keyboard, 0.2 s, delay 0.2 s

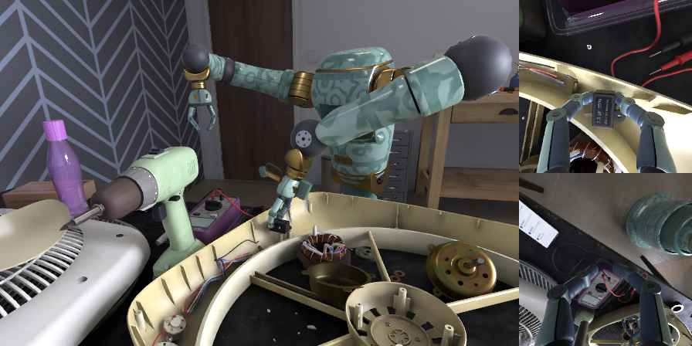R -154 126 804, 1 100 0, 94 -1 34, 14, tips 0 -12 96, 0 12 97. L 15 269 529, -39 92 2, 47 17 87, 16, tips 0 13 96, 0 -14 96. Camera 323, -2 31 95, 100 5 0

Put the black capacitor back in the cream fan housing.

L> f1 x15
